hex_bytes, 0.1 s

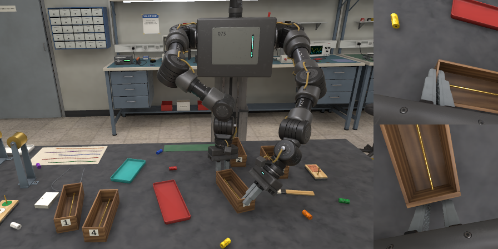R 132 614 975, -2 99 -14, -96 -6 -29, 21. L 188 588 778, -64 74 -19, -29 0 96, 3. Base. Camera 635, -1 37 93, 100 2 0

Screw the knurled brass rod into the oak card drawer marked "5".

8087F47F46947FB7CDCFF800800800800800800FF7800800800
